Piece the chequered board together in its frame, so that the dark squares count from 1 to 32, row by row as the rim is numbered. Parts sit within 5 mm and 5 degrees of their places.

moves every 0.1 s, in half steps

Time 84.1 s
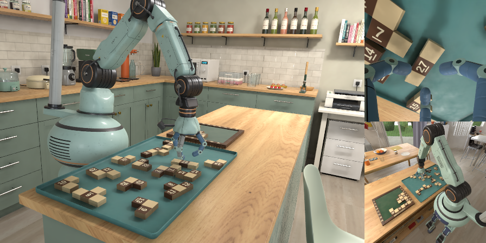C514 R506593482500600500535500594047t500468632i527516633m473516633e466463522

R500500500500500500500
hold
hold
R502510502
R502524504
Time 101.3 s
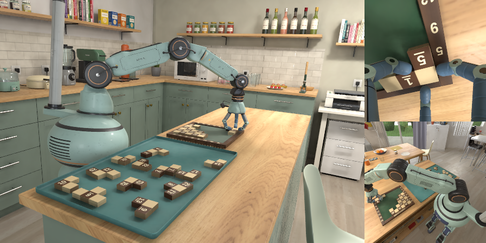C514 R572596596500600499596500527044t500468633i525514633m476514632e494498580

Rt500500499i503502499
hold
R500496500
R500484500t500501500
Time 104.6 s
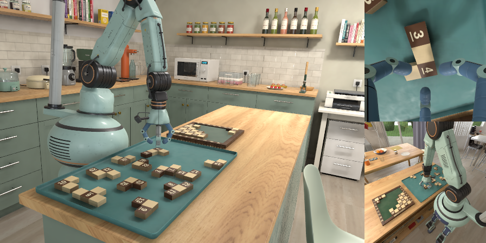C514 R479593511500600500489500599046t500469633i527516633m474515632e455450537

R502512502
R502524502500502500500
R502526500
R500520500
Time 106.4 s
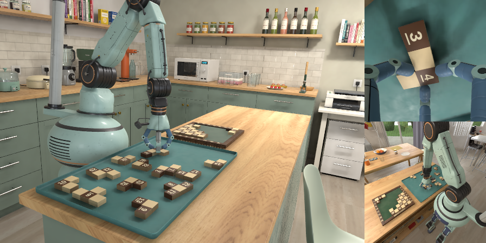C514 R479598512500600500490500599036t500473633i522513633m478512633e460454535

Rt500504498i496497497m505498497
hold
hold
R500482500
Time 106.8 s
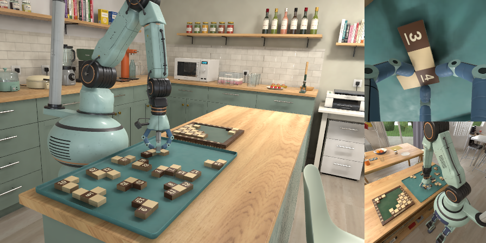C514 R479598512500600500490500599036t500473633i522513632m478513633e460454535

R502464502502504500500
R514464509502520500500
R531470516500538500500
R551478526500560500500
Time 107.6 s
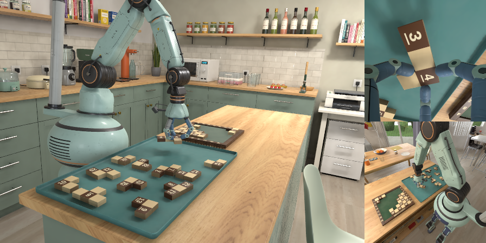C514 R499588522500600500567500574036t500473633i522513632m478513633e459451546

R570492537502590500500
R568494535502588500500
R570496535500588498500
R568496537500588498500
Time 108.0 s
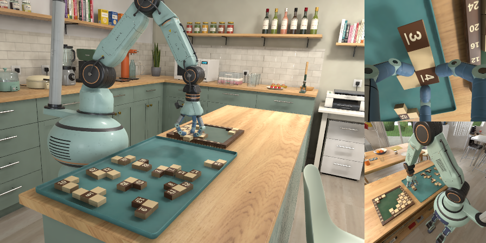C514 R514587530500600499599500517036t500473633i522513632m478513633e464454550

R568498537502588498500
R570498537502590498500
R570500535502588498500
R568502535502588498500
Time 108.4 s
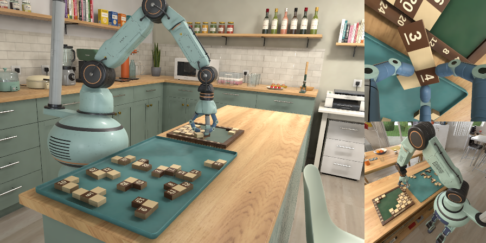C514 R527586537500600500592500460036t500473633i522513632m478513633e471459554

R568504537502588498500
R564506533500582498500
R557508529500572500500
R543510524502556500500
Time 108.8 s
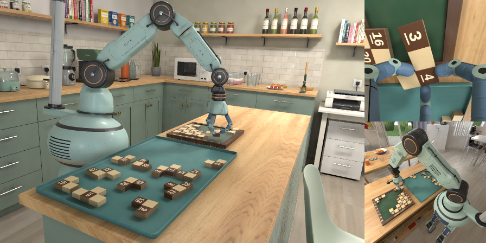C514 R541588545500600499552500415036t500473633i522513632m478513633e478466557

R535510518502544498500
R523510513500530498500
R514512509500518498500
hold
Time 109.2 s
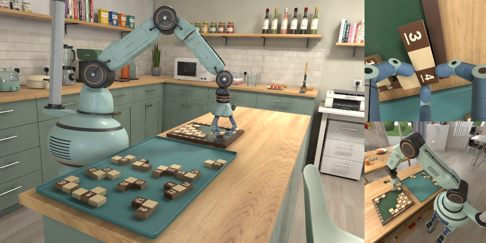C514 R547591548500600500529500404036t500473633i522513632m478513633e482470558

hold
R500500498500500500500
hold
Rm504496497
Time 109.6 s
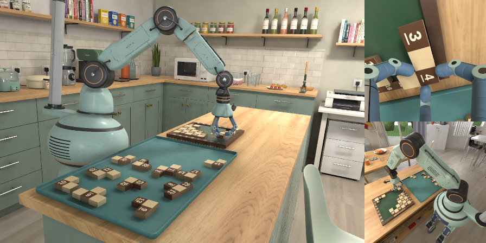C514 R547591548500600500529500404036t500473633i522513632m478513633e482470558

R498504500500502500500
R498508500500502502500
R498510500502502502500
R500512500
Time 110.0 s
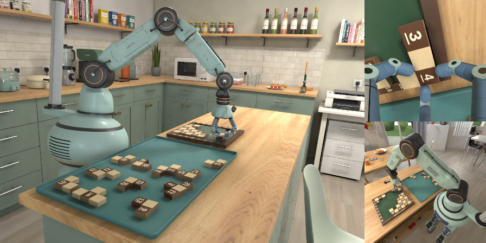C514 R546592548499600500528500404036t500473633i522513632m478512632e482471558

R500512500500500500500
R500510500
R500506500
R500504500
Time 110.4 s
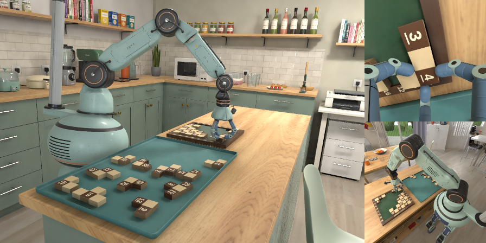C514 R546594548499600500528500404036t500473633i522513632m478512632e483472558

R500504500
R500506500
R500506500
R500506500
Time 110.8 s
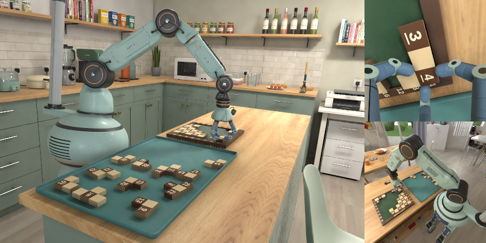C514 R546595548499600500528500404036t500473633i522513632m478512632e484473558

R500504498
R500504496
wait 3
Rt500502499i498499499m502498499
Rt500500499i499500500m501500500
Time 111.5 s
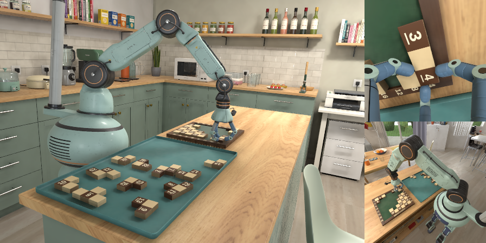C514 R546596548499600500528501404036t500473633i522513632m478512632e484473557

Rt500498500i502501500m498501500
Rt500495500i504502500m496502500
Rt500496500i505503500m495503500
hold
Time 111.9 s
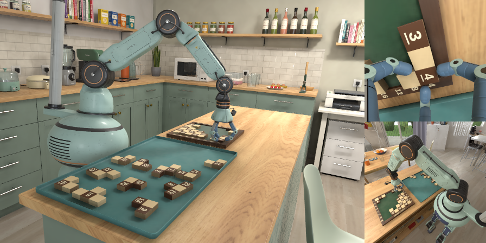C514 R546596547499600500528500404043t500469633i525514632m475514633e484473557

hold
hold
R500492500
R500478500t500501500
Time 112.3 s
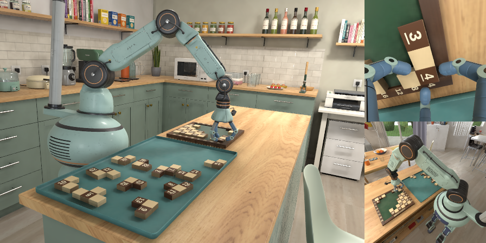C514 R546596547499600500528500404047t500468632i527516632m473515633e484473557

R491472488500498500500
R475474469500492500500
R457478444500484500500
R440484421500478500500
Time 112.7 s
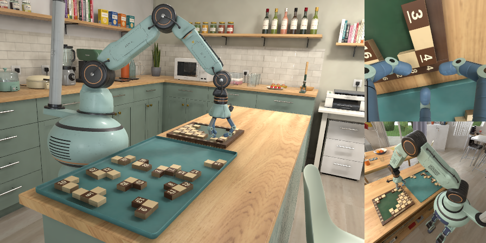C514 R541590541500600500534500406046t500469632i527516632m473515633e479467554

R430488409500476500500
R425490402498474500500
R425492402498474502500
R425496402498474502500
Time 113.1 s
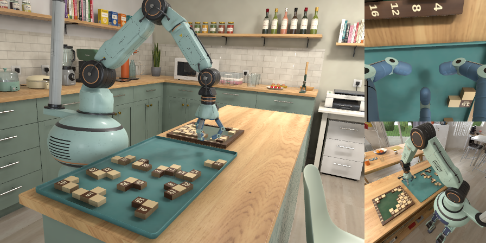C514 R526588520500600500551500414046t500469632i527516632m473515633e472461544

R425498400498472502500
R423498398500472502500
R423498400500474500500
R425498400498474500500
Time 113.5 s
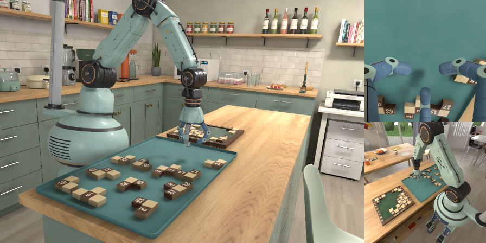C514 R509587498500600501568500426046t500469632i527516632m473515633e465458533

R425500402498472502500
R423502400498472502500
R425504400498474502500
R425504400498474502500
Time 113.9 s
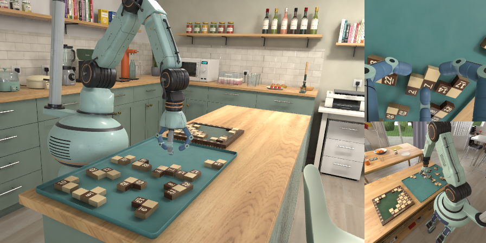C514 R493587476500600501581500442046t500469632i527516632m473515633e458458520

R425506400498472502500
R425508402498472502500
R428508404498474500500
R436510415500478500500
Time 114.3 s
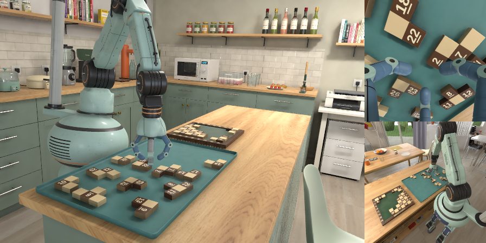C514 R478589457500600500590500457046t500469632i527516632m473515633e450461506

R445512429500482502500
R459512444498486502500
R470512461498490502500
R481512475498492500500
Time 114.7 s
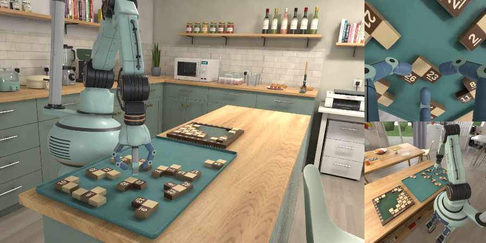C514 R467592442500600501595500470046t500469632i527516632m473515633e445465498

R491508488
hold
hold
hold
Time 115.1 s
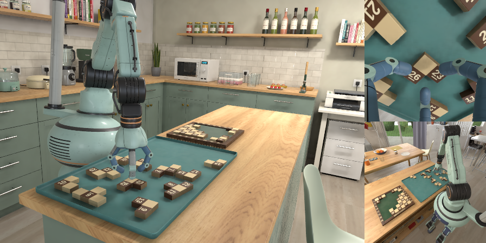C514 R466593440500600500596500472046t500469632i527516632m473515633e444466496

R500514500
R500526500500500502500
R502526500
R502520500
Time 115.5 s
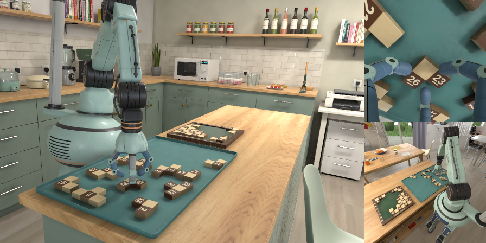C514 R466597440499600500596501472046t500469632i527516632m473515633e446469495

R500512500
R500506500
hold
hold
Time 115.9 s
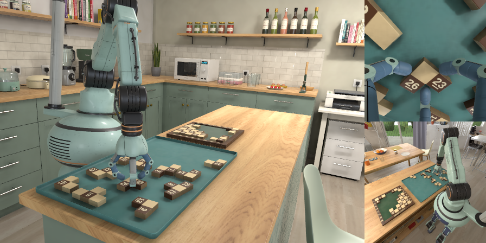C514 R466598440499600500596501472046t500469632i527516632m473515633e446470494

hold
Rt500504500i496498500m504498500
hold
Rt500503500i496498500m504498500
Rt500505500i496498500m504497500
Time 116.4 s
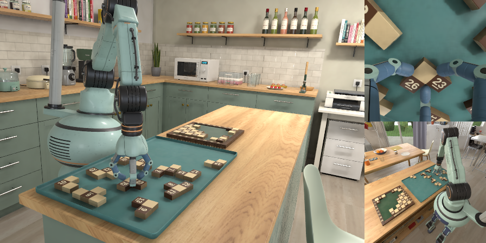C514 R466598440500600500596500472038t500473632i523514632m477513633e446470494

Rt500505500i496498500m504497500
Rt500499500i496498500m500499500
Rt500500499i499499499m502498498
Rt500502498i496497497m505497497
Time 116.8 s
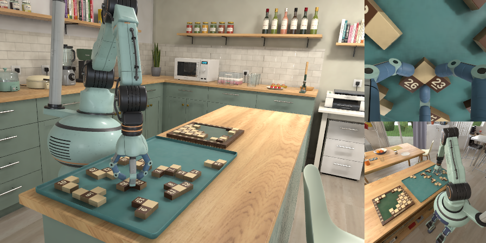C514 R466598440500600500596500472036t500473633i522512633m477513633e446470494

Rt500504498m506497497
hold
hold
R500482500i495498497
R500466504
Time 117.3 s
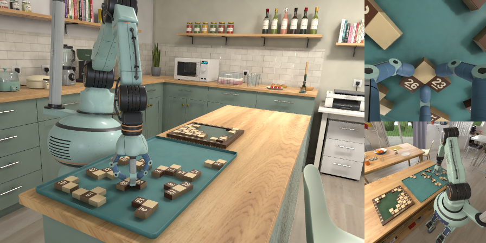C514 R466597440500600500596500472036t500473633i522512633m477513633e446469495

R509466526500506500500
R521474553500516500500
R534480580500524500500
R543484602500530500500
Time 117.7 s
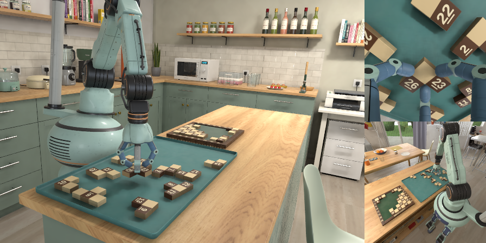C514 R470591451499600500592500462036t500473633i522512632m477513633e447462503

R545486612502532498500
R546488616502532498500
R548492618502534500500
R546494616502534500500
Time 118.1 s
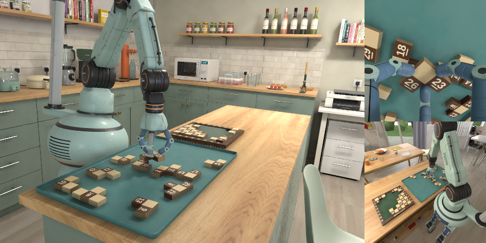C514 R480588476499600499580500440036t500473633i522512632m477513633e452455519

R546494616502534498500
R548494616502534498500
R550494619502534498500
R548496616502534500500
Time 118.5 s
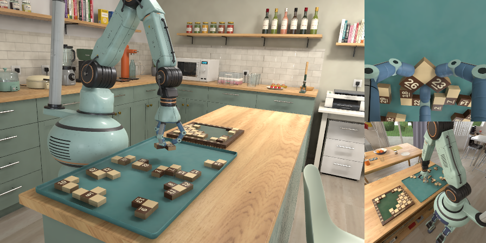C514 R490587502500600499562500421036t500473633i522512632m477513633e456451535

R548498616502534500500
R548498618502534498500
R548498618502534498500
R548498616502534498500
